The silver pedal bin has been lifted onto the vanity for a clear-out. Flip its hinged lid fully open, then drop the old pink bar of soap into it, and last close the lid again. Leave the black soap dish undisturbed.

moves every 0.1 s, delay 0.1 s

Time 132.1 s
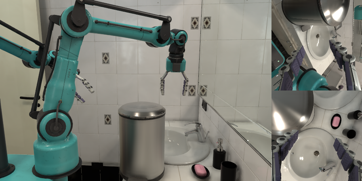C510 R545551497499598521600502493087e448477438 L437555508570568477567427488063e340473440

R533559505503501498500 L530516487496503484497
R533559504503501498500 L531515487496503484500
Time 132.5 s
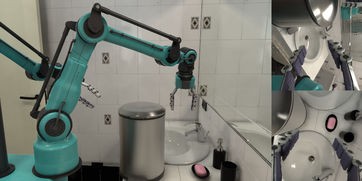C510 R556571499501597524600501492084e461482443 L447560504580554472553416490055e346474448

R533558505502502498500 L531515487497502484497
R533559505502502498500 L530515487496502484500
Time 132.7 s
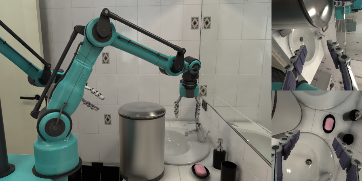C510 R562581500502597525600500492081e467485445 L453563502584546470545411491051e350476453

R532559505503501498497 L530515487496503485497
R530558504503501498500 L530515487497503485500
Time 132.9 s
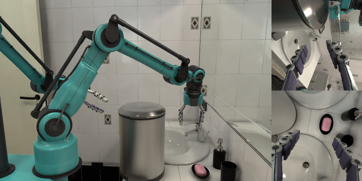C510 R566588501503597526600499491081e474490447 L457565500586540469539408492048e355478459

R526557504503500499500 L530516487497503485496
R522556504504500499500 L530516487497503484500
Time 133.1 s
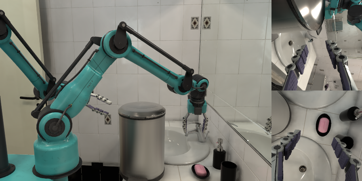C510 R572600502504596528599499490078e481495449 L463568498589529466529405494045e361481464

R518555504504499500500 L530515487496503484500
R515555503504499500500 L529515488497502485500
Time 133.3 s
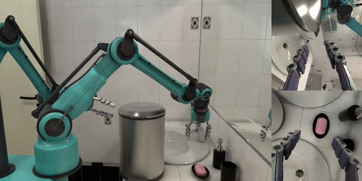C510 R577610503504595530599499490078e487501451 L468571496591521465521402496041e367486470

R513554503504499500497 L527514488497502486500
R512552503504499500500 L521511490498502488500
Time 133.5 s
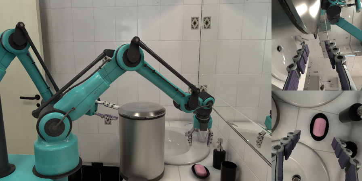C510 R579619503504595532600499491078e492507452 L473574494592512463512401498041e374491474

R511549503504499500500 L515508492498502491500
R509540502504500501500 L508504495
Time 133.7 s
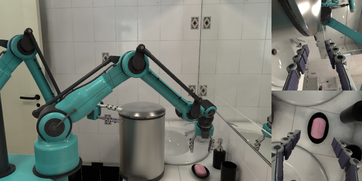C510 R582628504504594534600499491076e496514453 L478576493592505462505400499041e379496478

R507529501
R504515500
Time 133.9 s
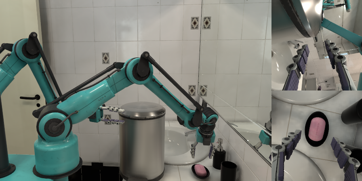C510 R584636505503593536600500492075e500520453 L480577492592501461501400500041e382499479

R501506500
hold
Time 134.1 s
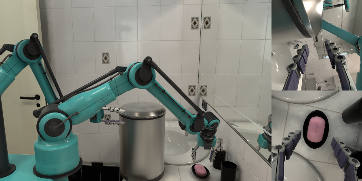C510 R584639505503593537600500491075e502523453 L480578492592500461500400500041e383500479

hold
R499498499
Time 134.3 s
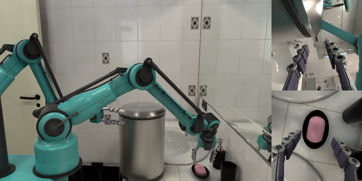C510 R585640505503593537600500491075e502524454 L480578491592500461500400500041e383500479

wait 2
L499498499
R498496498 L498497499
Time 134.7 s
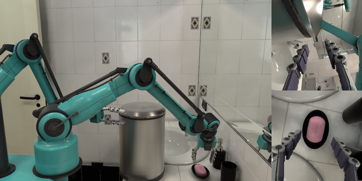C510 R585640505503593537600500491075e502524454 L480578492592500461500400500041e383500479

R498495498 L498496498
hold
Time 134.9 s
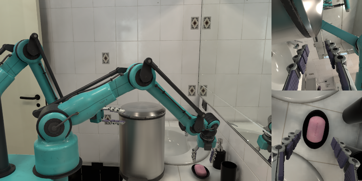C510 R585640505503593537600500491075e502524453 L480577492592500461500400500041e383500479

hold
L499498499
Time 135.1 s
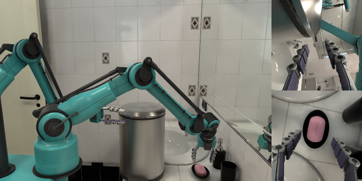C510 R584640505503593537600500491075e502523453 L480577491592500461500400500041e382499479

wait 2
R499505502500499499491 L504499498500500500493
R499513506500499499487 L509499496500500500487
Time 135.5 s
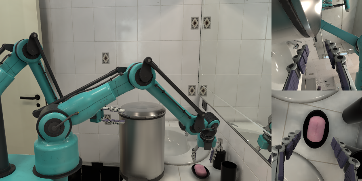C510 R584640505503593537600500491075e502523453 L480577491592500461500400500041e382499479

R499523511 L517499494
R500530513 L523499493500500500494
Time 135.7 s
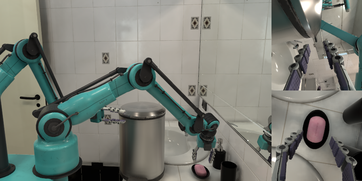C510 R584641505503593537600500492062e502525454 L481577491592500461500400500028e383500479

R500530513 L525499492
R500527511 L523498492
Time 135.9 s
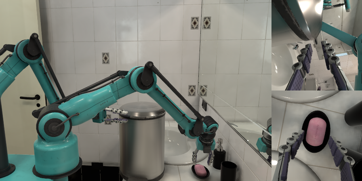C510 R584646507503593537600500492062e503528455 L484577490592500461500400500021e384500478

R499520509 L517498493
R498514506 L512498494
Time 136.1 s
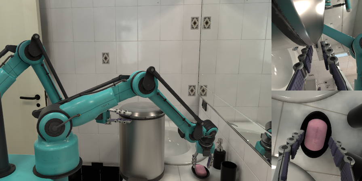C510 R585651510503593537600500492062e504533457 L489577489592500461501400500022e386501477

L506498496
R499502501
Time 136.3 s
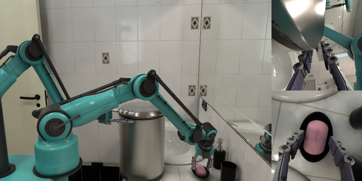C510 R585654511503593537600500492062e505535458 L491577488592500461501400500022e387501476

hold
R500498499500500500486 L499498499500500499478
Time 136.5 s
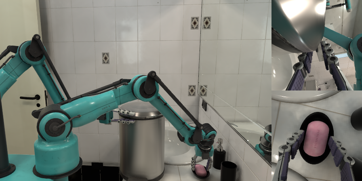C510 R585655511503593537600500492062e505536458 L492577488592500461500400500022e388501476

R499498499
hold
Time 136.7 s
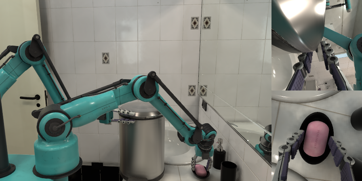C510 R585655511503593537600500492062e505536458 L492577488592500461500400500022e388501476

hold
hold
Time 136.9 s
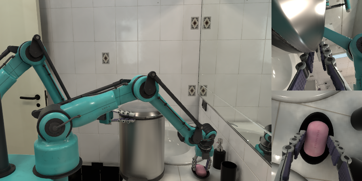C510 R585655511503593537600500492053e505536458 L492577488592500461500400500004e388502476

hold
R499498499500500500494
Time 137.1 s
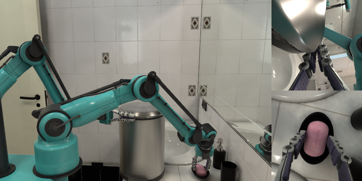C510 R585655511503593537600500492053e505536458 L492577488592500461500400500004e388502476

hold
hold
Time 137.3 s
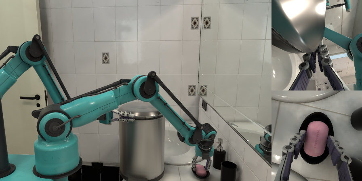C510 R585655511503593537600500492053e505536458 L492577488592500461500400500004e388502476

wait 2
R499495499 L499487499495500501500
R499492500 L499475501490500502500
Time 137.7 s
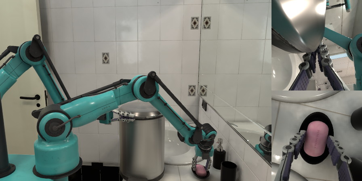C510 R585655511503593537600500492053e505536458 L492577488592500461500400500004e388502476

R499485500 L500459503483500503500
R498478500 L500449507479499503500
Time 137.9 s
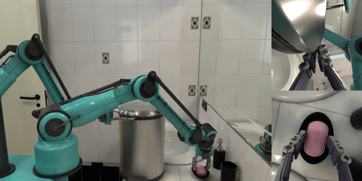C510 R585655511503593537600500492053e505536458 L492574488592499461501400504004e387500475

R496468500 L501443512476499504500
R493459501 L502441516474499503500
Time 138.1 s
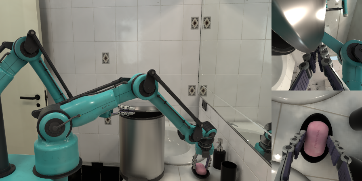C510 R585653511503593537600500492053e504534458 L492569488592498461503401512004e384496473

R489448503 L503442520474499503500
R486440504500501500500 L503443524474499503500
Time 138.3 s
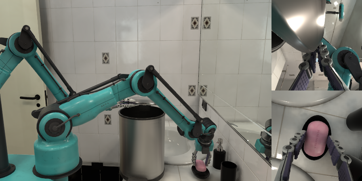C510 R584646511503593537600500492053e503529457 L493558491592494461506404529004e380492471

R483435505499501500500 L504445529474499504500
R482432505 L505447532474499504500
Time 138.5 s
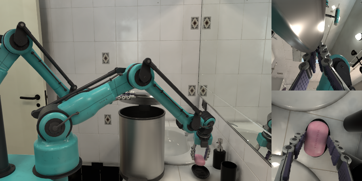C510 R582638512503593537600500492053e500522457 L493549495592491463508410542004e377490469

R481431506 L505450536474499504500
R481431505 L506453539474499504500
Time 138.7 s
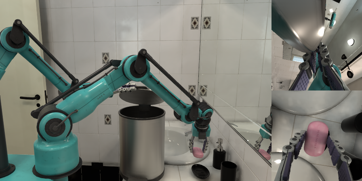C510 R579627513504593536600500491053e495514456 L494541499593488464511417555004e374488468

R481431505499501500500 L506457542474499504500
R481431505 L507460545474499504500
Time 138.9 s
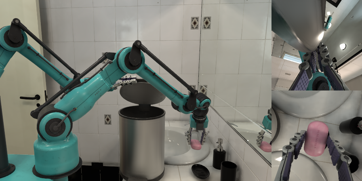C510 R576616514504593536600500491053e490507455 L495533506593485466513427567004e372487468

R480431505499501500500 L507463548474499504500
R478432505498501501500 L508467550474499504500
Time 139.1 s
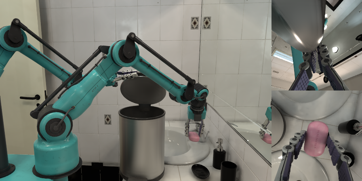C510 R574605515504594535600499490053e485501454 L496527513593483468515437577004e372487469

R475433503496502501500 L508471553474498504500
R473434502494502501500 L509475554475498504500
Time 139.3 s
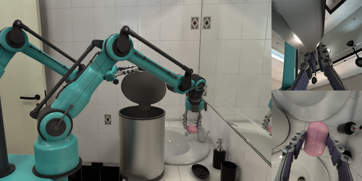C510 R570595516504594534599500490053e479495453 L498521521594481471516450585004e372489471

R470435501493503501500 L509479556474499504500
R467437500491503501500 L509483556475499504500
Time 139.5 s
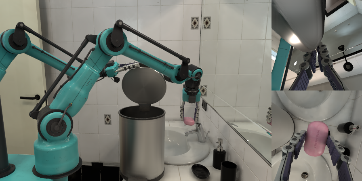C510 R566584517504595531599500489053e474491452 L499517529594479474517463591004e373490474

R463441499491503501500 L509488553476499504500
R459446499491503501500 L508492548479499503500
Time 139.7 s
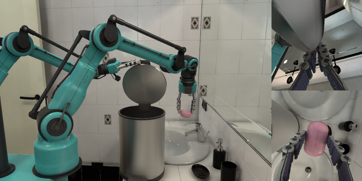C510 R563577517504596528599500487053e468487451 L500515537595479477517474595004e374493478

R452457499493502502500 L506495540483499503500
R445468498494502503500 L505497531486499502500
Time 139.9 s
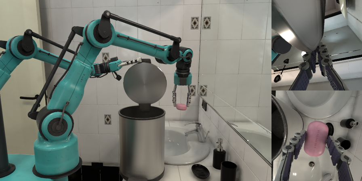C510 R556565517503598521599500485053e462484449 L502513547596478480518491598004e376497481

R438479498495501503500 L504498522490499501500
R434488498496501504500 L502498514494499501516
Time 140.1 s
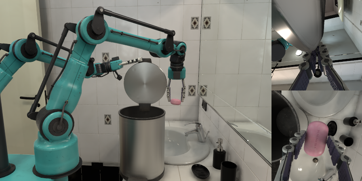C510 R548560517503598518599500484053e457481448 L503513553596478482518500598004e377499484

R437498499497500503500 L501498508496499500500
R443509498497500503500 L501498504
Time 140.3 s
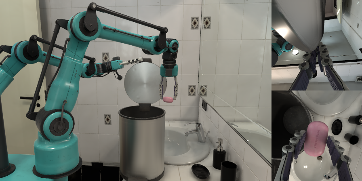C510 R540558517502599516599501484053e450478445 L504513556596478483518504598004e378501486

R453521499498500501500 L500498502
R462531499498500500500 L500499501499500500500
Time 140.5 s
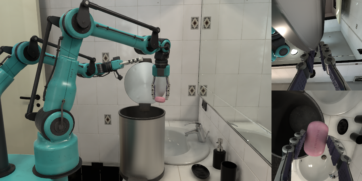C510 R528558517500599514599502483053e445476443 L504513557596477484517506598022e378502486

R467538500
R470540500498500499500
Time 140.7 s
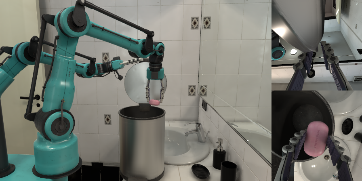C510 R521563517500599513599502483053e442476442 L504513558596477485517507598022e378502486

R471540499 L498498499
R473537499498500499500
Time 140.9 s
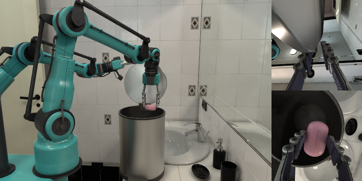C510 R517570518500599512599502483053e441475441 L505513558596477485517507598022e378502487

R478530499
R483522499499500499525
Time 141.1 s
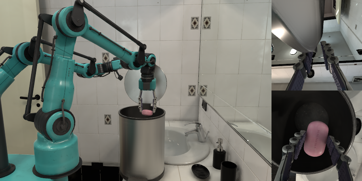C510 R512577518501599511599501483053e440475442 L504513558596477485517507598022e378502487

R490512499
hold
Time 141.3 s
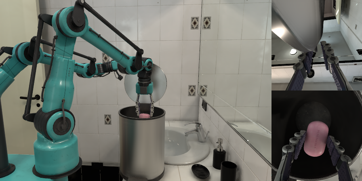C510 R510580518502599510599500483053e441476443 L504513558596477485517507598022e378502487

hold
hold
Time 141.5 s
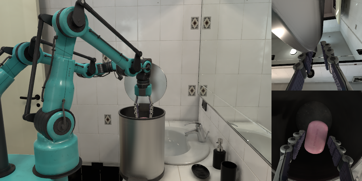C510 R508583518502599510599500483067e440476443 L504513558596477485517507598022e378502487

hold
hold
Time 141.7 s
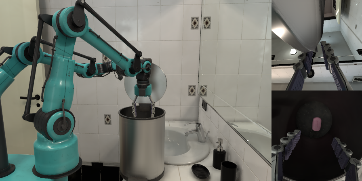C510 R508583518502600510599500483078e440476443 L504513558596477485517507598022e378502487

hold
hold
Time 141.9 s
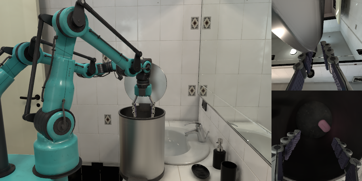C510 R508583518502600510599500483078e441476443 L504513558596477485517507598022e378502487

R500491497 L499498498500500500478
R503483493 L499497498
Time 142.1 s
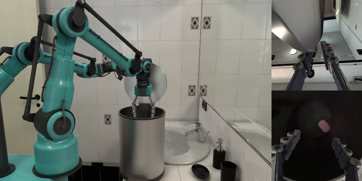C510 R508583518502600510599500483078e441476443 L504513558596477485517507598022e378502487

R507468488501500499500
R511457483 L498497498
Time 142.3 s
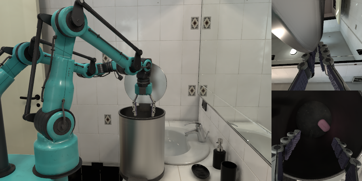C510 R509580517502600510599500483078e440475442 L505513558596477484518507598004e378502487

R518452478
R526453473501500499500 L497497498501499500500
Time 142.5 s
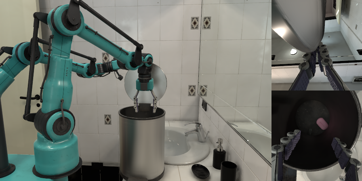C510 R511573514502599510599499483078e438475439 L505513558596477484518507598004e378502486

R536460469 L496497489505499499500
R544466466500501499505 L494497477510500498500
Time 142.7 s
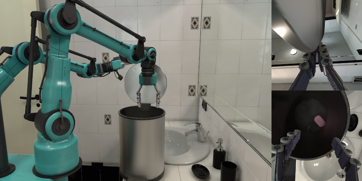C510 R516566510503599511599499483078e436474437 L505513558596478485517507598004e378502486

R550472464499502500500 L491498461517500497500
R553476462499502500509 L490500450521500496500
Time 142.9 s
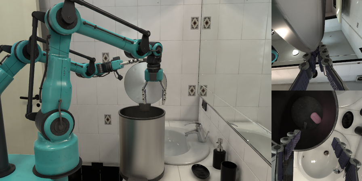C510 R523561505503599511599499483078e436474436 L504513554596477484517501599004e378500485

R554481462499501500500 L488504444524500496500
R555484462 L488508442525501496500
